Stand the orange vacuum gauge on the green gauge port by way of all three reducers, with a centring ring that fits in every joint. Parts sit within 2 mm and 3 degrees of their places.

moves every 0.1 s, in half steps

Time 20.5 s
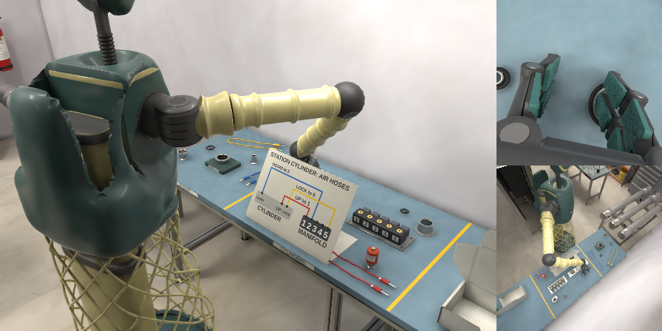C530 R568768679538583541574500432056e572633576

R497482497
R496464492500500500511
R510448480500502500500
R525446467500506500525
R538458461500508500500
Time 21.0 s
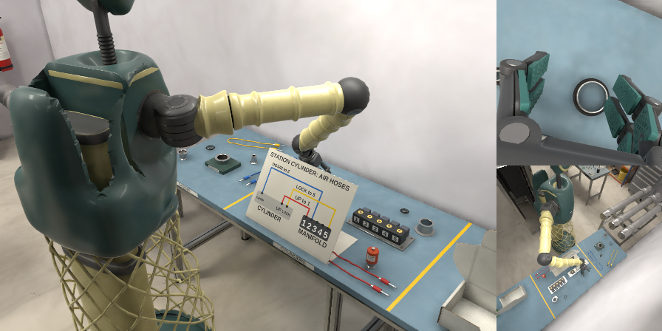C530 R571757674539583540572500430081e574627569

R541478464500508500500
R527502478
R512518492
R501518498
R500506500501502498500
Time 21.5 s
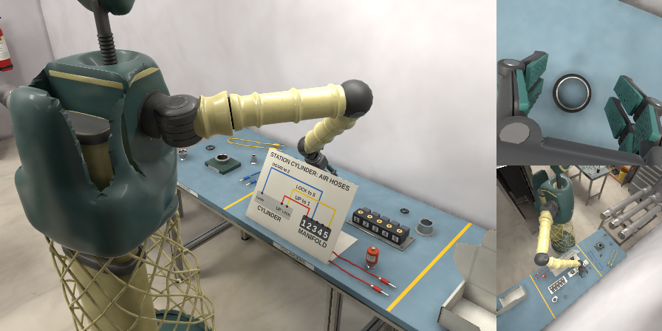C530 R576758670540583539570500428081e575627563

hold
R499498497500500500500
R497498501
hold
hold
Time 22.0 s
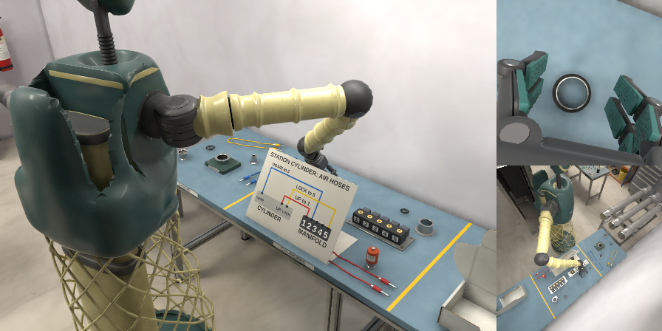C530 R576758670540583539570500428081e575627563

R497500501
hold
R497498501
R497498501
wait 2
R501516503500500500503
R504532506500500500495
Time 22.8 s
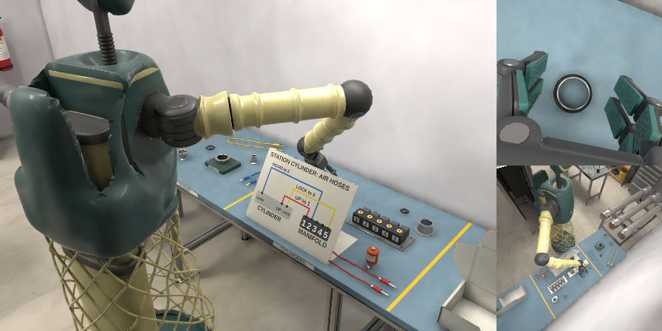C530 R576759670540583539570500428081e575628564

R504534506
R504524506500500500492
R502518501
R500512500501500498495
R498510499
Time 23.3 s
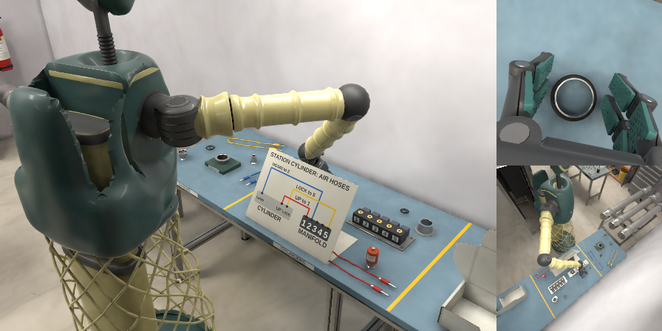C530 R577766671540583539569500428067e574632568

R499508502
R499504502
hold
R498498499500500500488
hold
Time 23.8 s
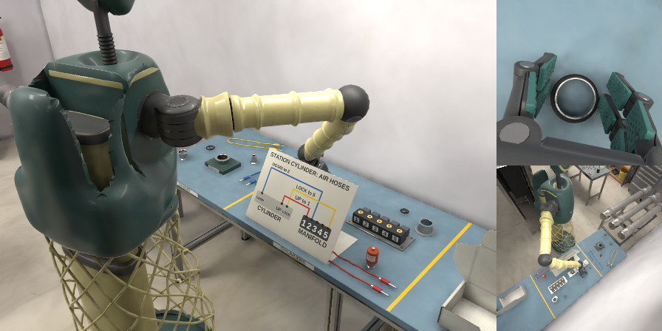C530 R577768671540583539569500428059e574633568

hold
hold
R500500500500500500494
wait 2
R492476504
R482454508500498500500
R454440519500492500500
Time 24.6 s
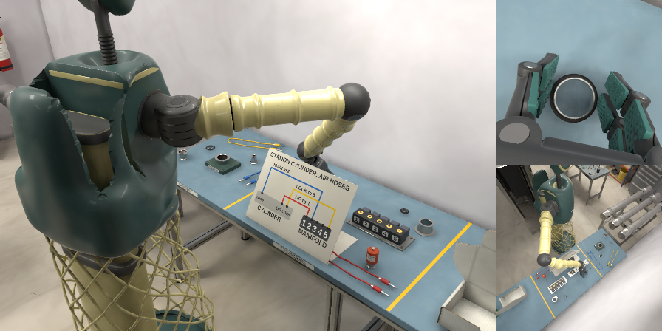C530 R576763672540583539570500428059e574630567

R429436531500486500500
R415438539500484500500
R410444541500484500500
R409448543500482500500
R407454544500482500500
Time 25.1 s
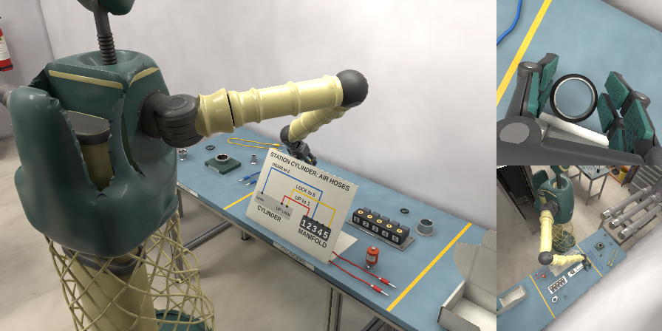C530 R554747682534583545580500439059e573621573

R402460545500482500500
R398468545500482500500
R397476547500482500500
R397484547500482500500
R397490547500482500500
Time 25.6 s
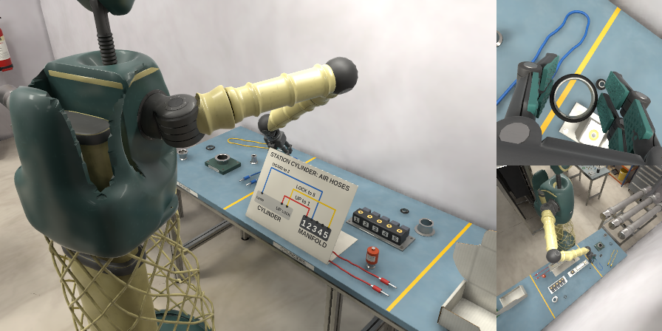C530 R527740694527583550588499453059e567617589

R395494546499482502500
R395500546499482502500
R395504546500482500500
R395506546500482500500
R395508546500482500500
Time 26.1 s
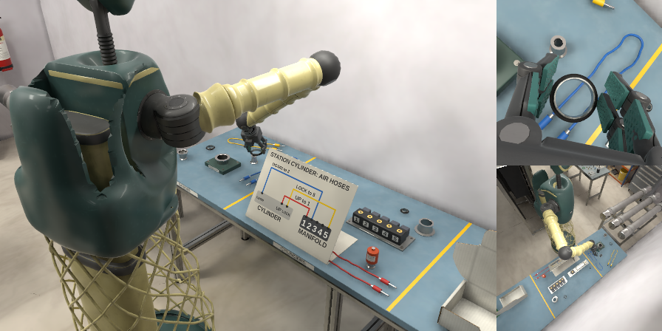C530 R499740706518583553595499469059e557618611

R397512547500482500500
R398516545502484501500
R398518545502484501500
R400522544500482500500
R405526544500482500500
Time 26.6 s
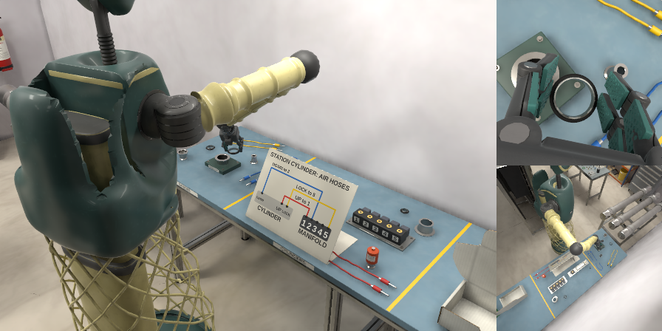C530 R474744717511583555598499482059e543623631

R412528542500484500500
R439530533502490501500
R469528520502494501500
R490518509
hold
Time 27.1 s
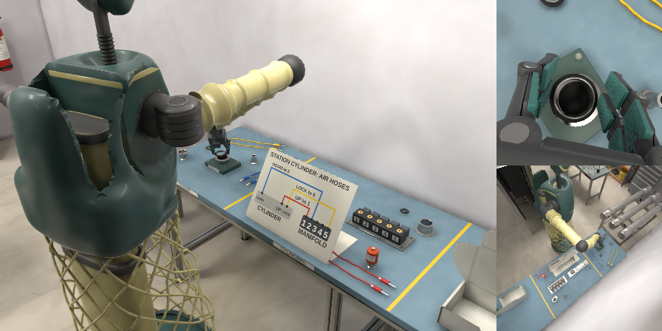C530 R457752726505583556600499493059e533630641

hold
hold
hold
hold
R503500499
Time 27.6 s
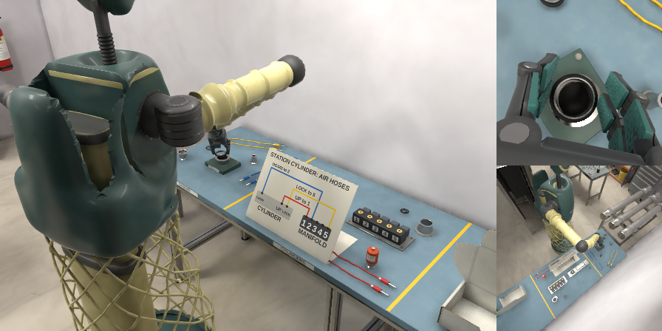C530 R457752726505583556600499493059e533630641

R503500497
hold
hold
hold
R504506500
R507512498
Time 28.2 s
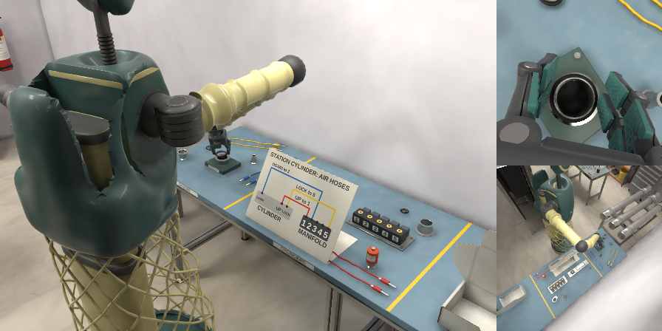C530 R458752726505583556600499493059e534630641

R505512498
R503510499
R500508500
R500508500
hold
